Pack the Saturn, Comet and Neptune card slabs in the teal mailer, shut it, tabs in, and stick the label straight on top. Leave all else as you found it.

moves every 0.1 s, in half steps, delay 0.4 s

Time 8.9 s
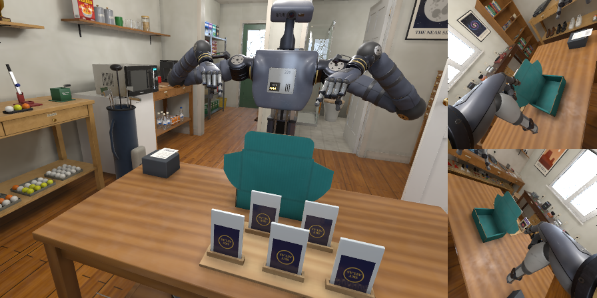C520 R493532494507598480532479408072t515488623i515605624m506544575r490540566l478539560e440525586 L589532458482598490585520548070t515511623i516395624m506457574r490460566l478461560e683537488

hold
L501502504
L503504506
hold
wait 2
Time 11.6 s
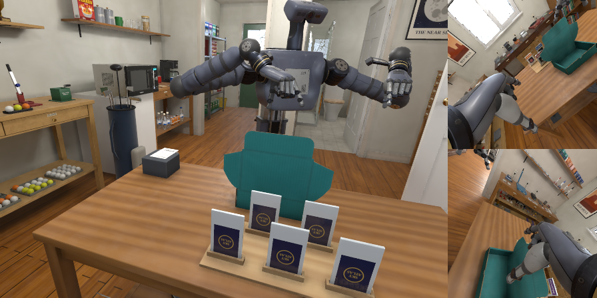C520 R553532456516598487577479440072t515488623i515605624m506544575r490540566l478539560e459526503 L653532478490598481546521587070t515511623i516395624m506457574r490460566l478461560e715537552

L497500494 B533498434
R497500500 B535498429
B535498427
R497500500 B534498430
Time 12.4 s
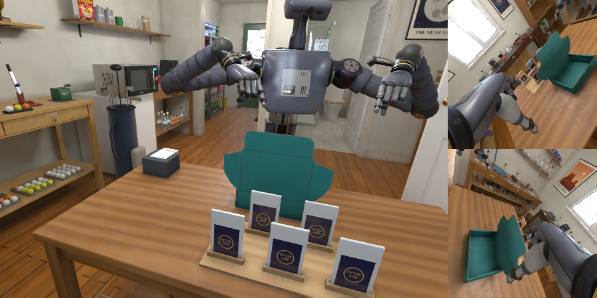C520 R517532449512598483554479419072t515488623i515605624m506544575r490540566l478539560e443526525 L619532437485598485571521568069t515511623i516395624m506457574r490460566l478461560e700538483

R504498502 L504498504 B508500483
hold
R506498503 L505498506
hold
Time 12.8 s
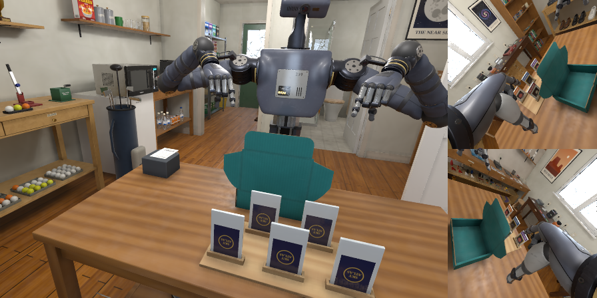C520 R499532449509598481541479411072t515488623i515605624m506544575r490540566l478539560e439526535 L598532421483598488581521556069t515511623i516395624m506457574r490460566l478461560e687538457

hold
hold
L496506487499504499500
L494514473494508497500
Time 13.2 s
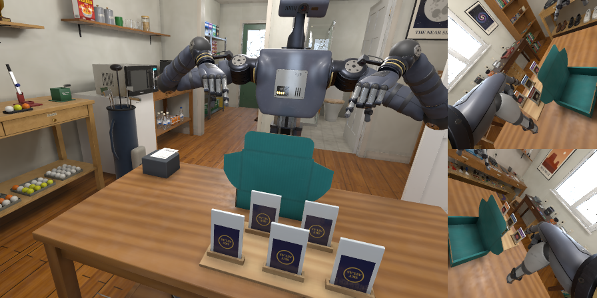C520 R498532449508598481539479410072t515488623i515605624m506544575r490540566l478539560e439526535 L597532420483598488581521554069t515511623i516395624m506457574r490460566l478461560e687537456

L488524451489516494500
L482534433486522491500
L475540420485526489500
L474542415483528491500
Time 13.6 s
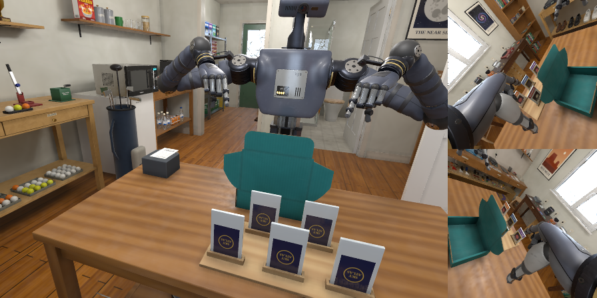C520 R498532449508598481539479410072t515488623i515605624m506544575r490540566l478539560e439526535 L596533418483598488583521552069t515511623i516395624m506457574r490460566l478461560e686538455

L471542415481528491500
L470542417481528491500
L467544416482528489500
L465544418483528491500
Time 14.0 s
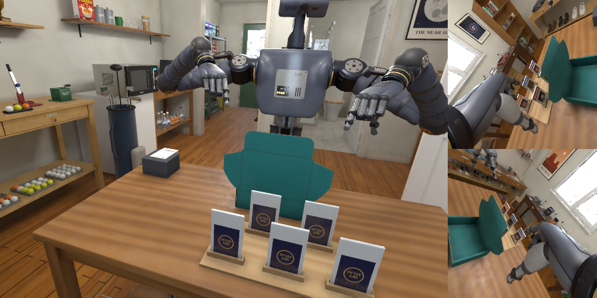C520 R498532449508598481539479410072t515488623i515605624m506544575r490540566l478539560e439526535 L592541403487597481592519535069t515511623i516395624m506457574r490460566l478461560e677543450

L465544418483526491500
L468544418482526492500
L471544421482524492500
L474544424485524492500
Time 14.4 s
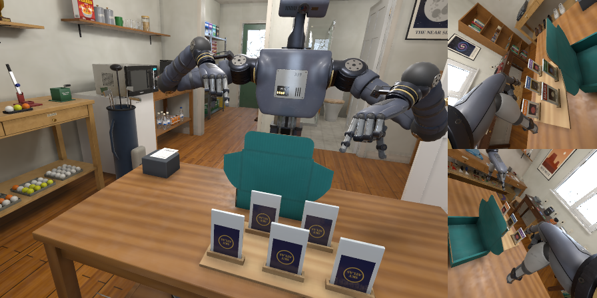C520 R498532449508598481539479410072t515488623i515605624m506544575r490540566l478539560e439526535 L585550385489595471598516513069t515511623i516395624m506457574r490460566l478461560e665546442

L476542427485522492500
L480540431485522492500
L484538441486522494500
L488534451486520494500
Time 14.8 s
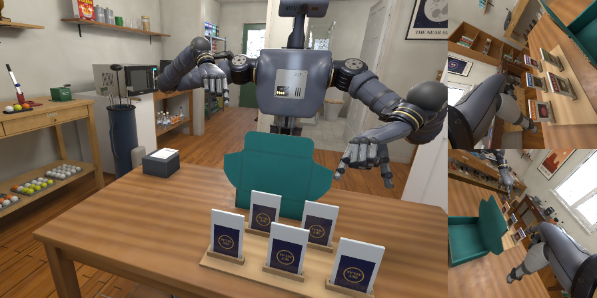C520 R498532449508598481539479410072t515488623i515605624m506544575r490540566l478539560e439526535 L578560367488592462599510492069t515511623i516395624m506457574r490460566l478461560e652545436

L493526469490514495500
L497516481493510495500
hold
L501502499
